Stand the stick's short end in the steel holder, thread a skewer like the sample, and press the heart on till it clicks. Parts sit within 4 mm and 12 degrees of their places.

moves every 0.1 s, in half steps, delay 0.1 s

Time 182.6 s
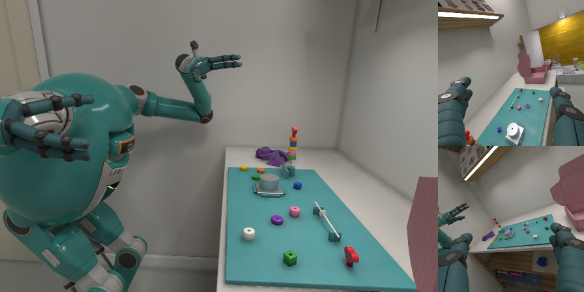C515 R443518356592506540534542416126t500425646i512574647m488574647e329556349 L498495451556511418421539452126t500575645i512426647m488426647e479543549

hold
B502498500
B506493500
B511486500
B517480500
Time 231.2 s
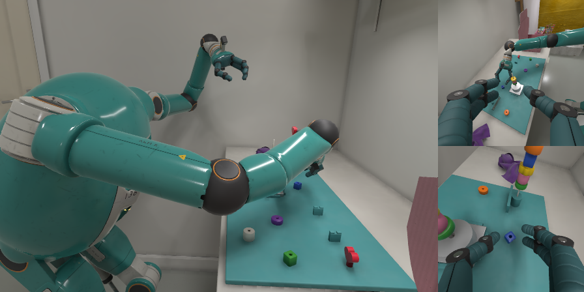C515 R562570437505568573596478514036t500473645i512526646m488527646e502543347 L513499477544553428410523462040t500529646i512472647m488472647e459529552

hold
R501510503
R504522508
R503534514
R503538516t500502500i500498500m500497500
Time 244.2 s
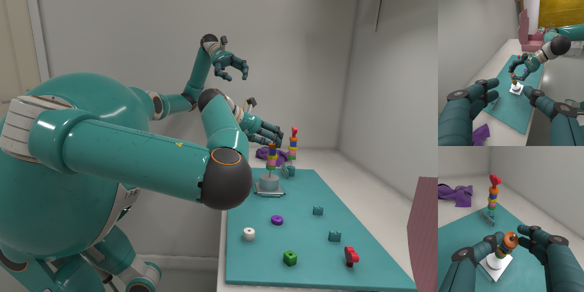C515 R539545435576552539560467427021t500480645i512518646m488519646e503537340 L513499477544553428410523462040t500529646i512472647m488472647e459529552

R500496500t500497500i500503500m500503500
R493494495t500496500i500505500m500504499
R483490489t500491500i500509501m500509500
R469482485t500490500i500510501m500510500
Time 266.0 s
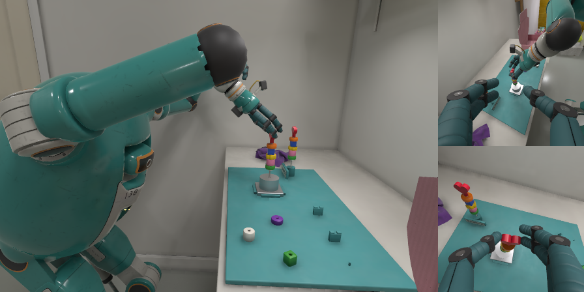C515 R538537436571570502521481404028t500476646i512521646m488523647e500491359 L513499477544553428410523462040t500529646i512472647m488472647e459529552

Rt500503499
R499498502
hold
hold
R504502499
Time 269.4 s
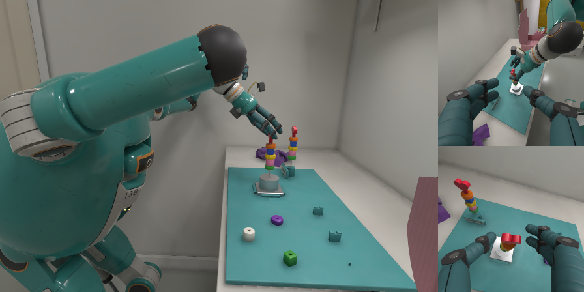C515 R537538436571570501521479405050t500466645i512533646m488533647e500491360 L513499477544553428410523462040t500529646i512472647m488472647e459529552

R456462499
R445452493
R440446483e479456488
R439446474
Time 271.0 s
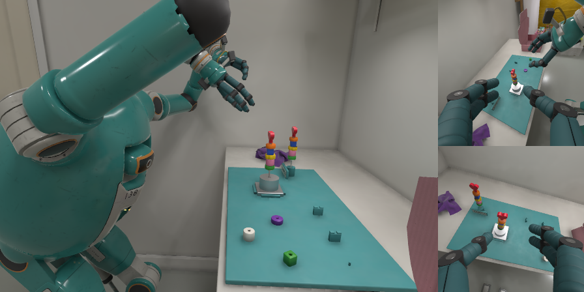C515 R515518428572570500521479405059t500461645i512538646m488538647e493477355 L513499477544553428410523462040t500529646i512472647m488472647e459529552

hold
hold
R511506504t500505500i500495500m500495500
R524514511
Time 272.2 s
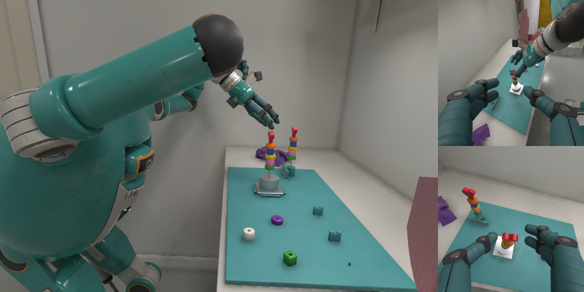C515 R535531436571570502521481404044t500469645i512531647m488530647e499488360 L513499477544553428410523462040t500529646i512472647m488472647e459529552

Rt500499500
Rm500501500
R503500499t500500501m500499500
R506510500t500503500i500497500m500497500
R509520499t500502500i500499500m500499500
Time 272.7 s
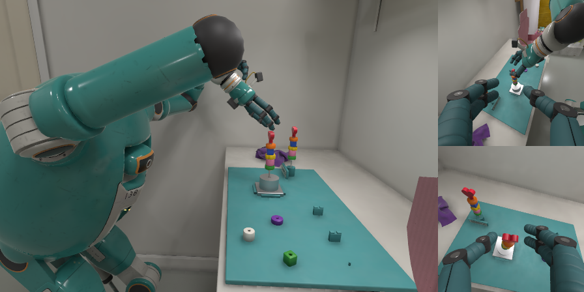C515 R535532436571570502521481404043t500469646i512530647m488529647e499488360 L513499477544553428410523462040t500529646i512472647m488472647e459529552

R508526501t500503499i500497499m500497499
R506526500t500504500i500496500m500496500
R504520501t500504500i500495500m500495500
Rt500504500
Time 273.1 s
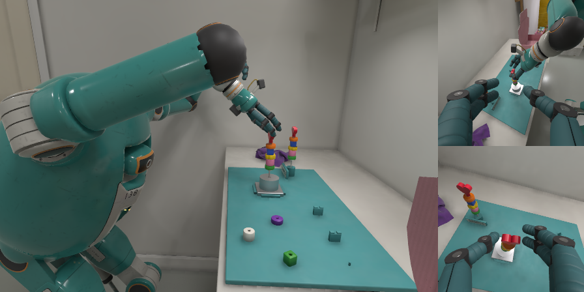C515 R537537436571570502521481404035t500473645i512526646m488526646e500491360 L513499477544553428410523462040t500529646i512472647m488472647e459529552

R500502500t500501500i500499500m500499500
Rt500503500i500498500m500498500
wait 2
Rt500503499i500498499m500496499
hold
R500502500
Ri500499500
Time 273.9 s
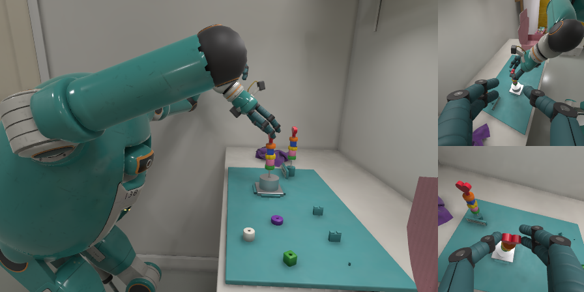C515 R537538436571570502521481404028t500477645i512521645m488523647e500492360 L513499477544553428410523462040t500529646i512472647m488472647e459529552

hold
R500502500
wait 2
R504502501
R508504503
R508504503
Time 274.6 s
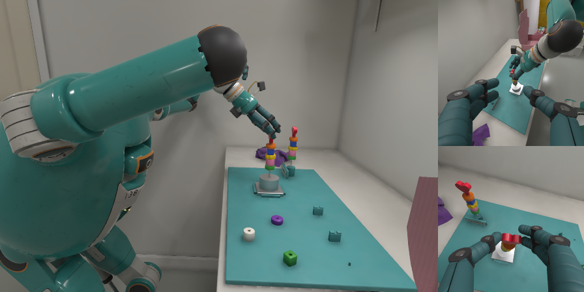C515 R537538436571570502521481404028t500477645i512520646m488523647e500492360 L513499477544553428410523462040t500529646i512472647m488472647e459529552

R506502500
hold
R504500499
R502500501
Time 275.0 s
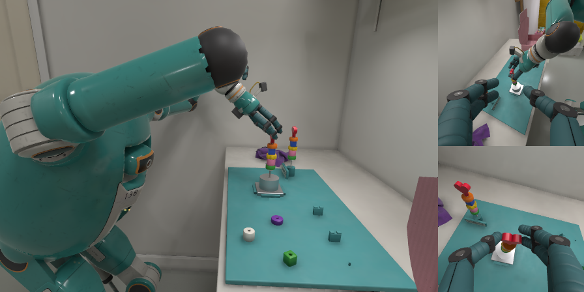C515 R539538436571570502521481404027t500477645i512520646m488523647e500492360 L513499477544553428410523462040t500529646i512472647m488472647e459529552

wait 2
Rt500501500m500498500
Rt500501500m500499500
Rt500498500i500502500m500502500
Rt500497500i500503500m500503500
Rt500496500i500505500m500504500
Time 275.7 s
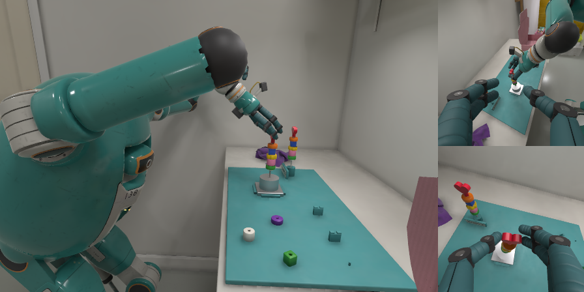C515 R539538436571570502521481404030t500476645i512521646m488524647e500492360 L513499477544553428410523462040t500529646i512472647m488472647e459529552

Rt500492500i500509500m500507500
Ri500508501m500506500
Ri500506501
Ri500504501
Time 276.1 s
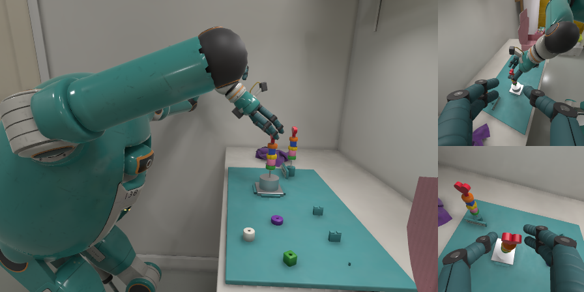C515 R539538436571570502521481404044t500468645i512529646m488531647e500492360 L513499477544553428410523462040t500529646i512472647m488472647e459529552

Ri500502500
Rt500499500
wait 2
R492492499t500494500i500506500m500506500
R481482500
R466472501
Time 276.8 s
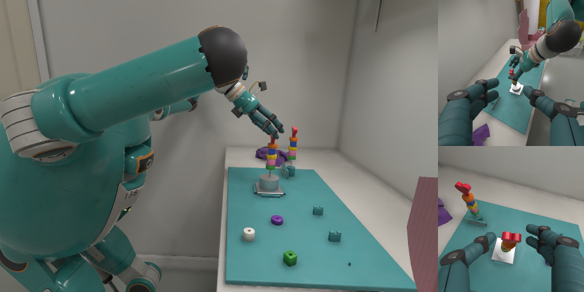C515 R538537436571570502521481404053t500464645i512534646m488534647e500492360 L513499477544553428410523462040t500529646i512472647m488472647e459529552

R454462498
R446452491
R440446483
R440446472
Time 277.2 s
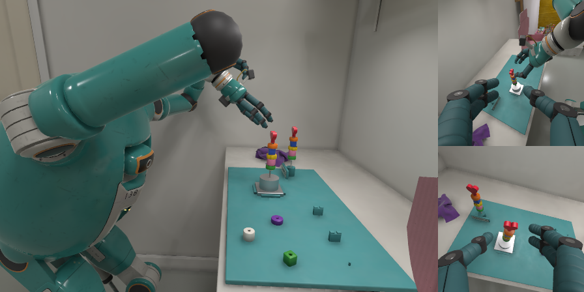C515 R527529435572570502521481404059t500461645i512537646m488537647e498486360 L513499477544553427410523462040t500529646i512472647m488472647e459529552

R446448468e480460474
R461462473501502503500e482468479
R477478481
R490490492
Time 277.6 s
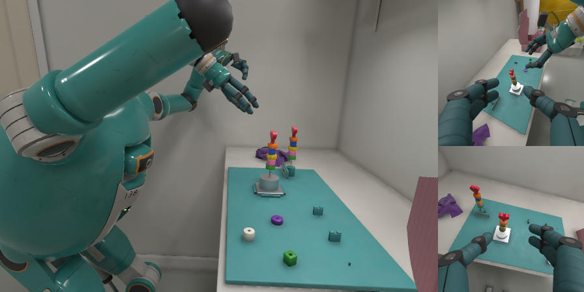C515 R517519429571570502521482404059t500461645i512537646m488537647e494479355 L513499477544553428410523462040t500529646i512472647m488472647e459529552

hold
R500500500
hold
hold
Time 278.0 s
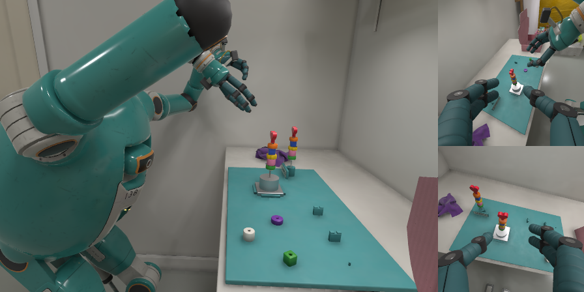C515 R516518428571570502521482404059t500461645i512537646m488537647e493478354 L513499477544553428410523462040t500529646i512472647m488472647e459529552

hold
hold
hold
hold
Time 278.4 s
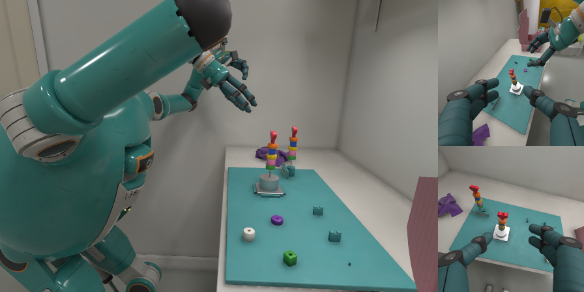C515 R516518428571570502521482404059t500461645i512537646m488537647e493478354 L513499477544553428410523462040t500529646i512472647m488472647e459529552

hold
hold
hold
hold
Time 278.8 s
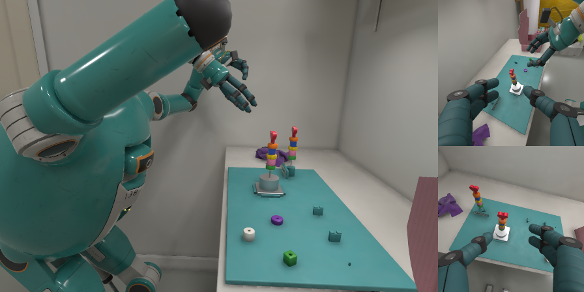C515 R516518428571570502521482404059t500461645i512537646m488537647e493478354 L513499477544553428410523462040t500529646i512472647m488472647e459529552

done
